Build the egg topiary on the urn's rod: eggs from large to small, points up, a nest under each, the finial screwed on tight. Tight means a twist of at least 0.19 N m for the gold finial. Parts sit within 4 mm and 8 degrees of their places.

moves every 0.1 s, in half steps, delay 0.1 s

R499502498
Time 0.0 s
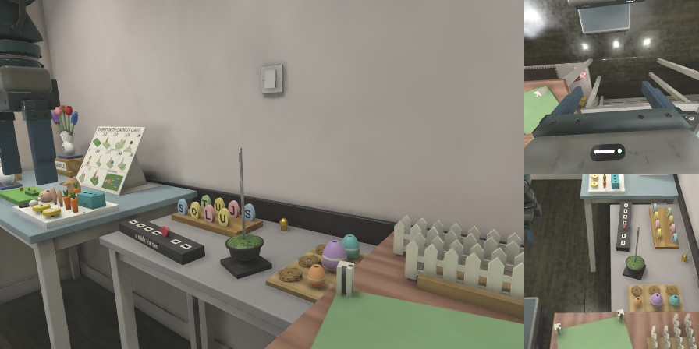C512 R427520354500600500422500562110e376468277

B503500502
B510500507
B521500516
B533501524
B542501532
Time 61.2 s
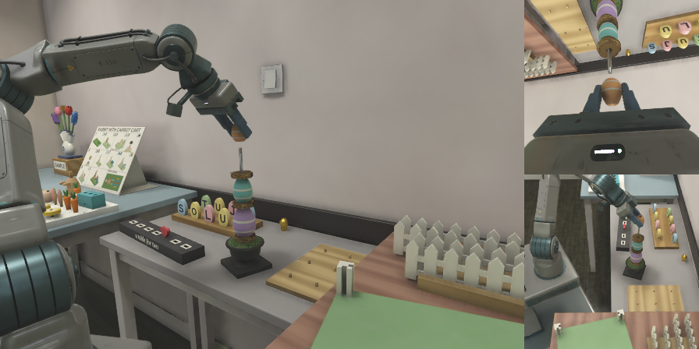C512 R490515442547576545430501572035e375488412

hold
R503510500
R503518500
R500522500
R500522500
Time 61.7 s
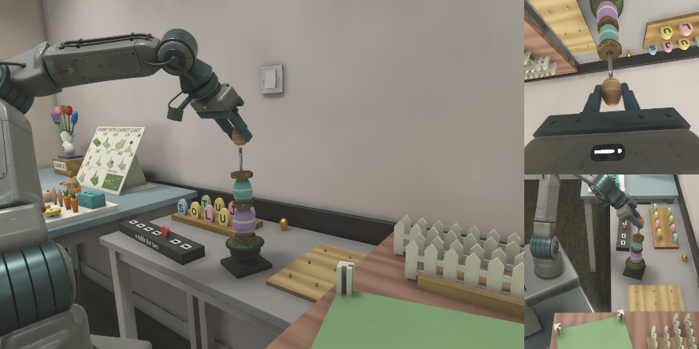C512 R490518442547576545430501572035e375488412

R500532500
R500544500
R500554500e496508508
R500556500
R502542499
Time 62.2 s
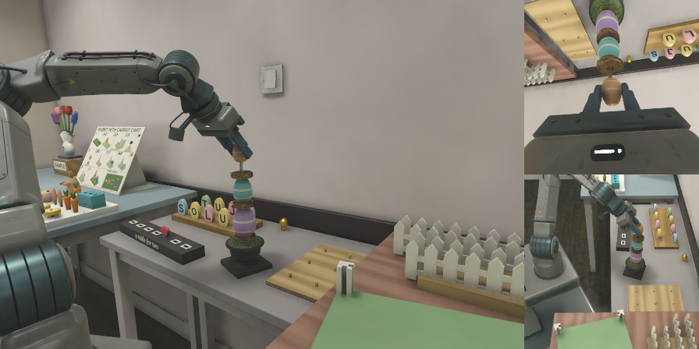C512 R490529442547576545430501572035e374489413

R500524500
R500510500
R500504500
hold
hold
R500500500500500500520
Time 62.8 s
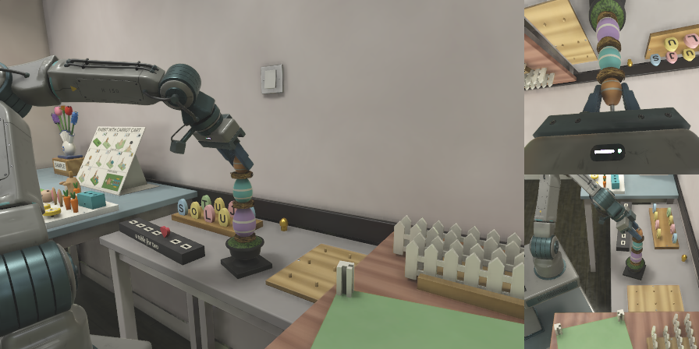C512 R490533442547576545430501572035e374489413

hold
hold
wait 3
R500498500
R500490500e501488502
R500476500e501476502
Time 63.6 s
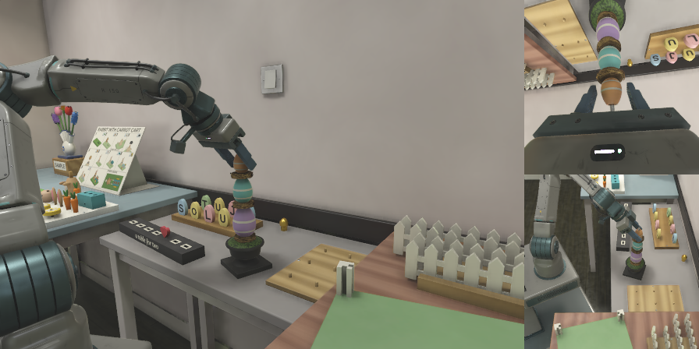C512 R490533443547576545430501572055e374489413

R500464500e500462500
R500456500e502456499
R500446500e502454499
R500446500e502456499
R500450500e500458500
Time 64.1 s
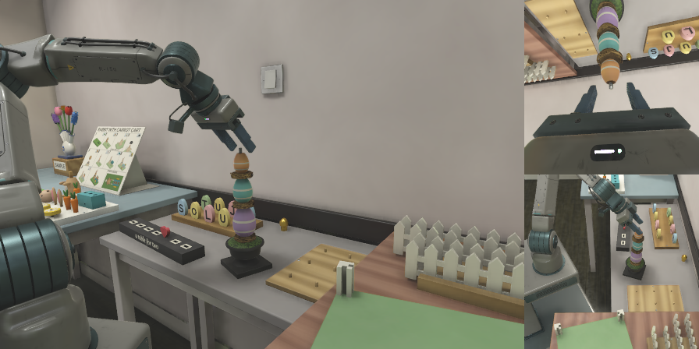C512 R490522443547576545430501572055e374480413

R500458500e501458502
R502460499e501456502
R500456500e502454499
R500456500e502454499
R500454500e500456500
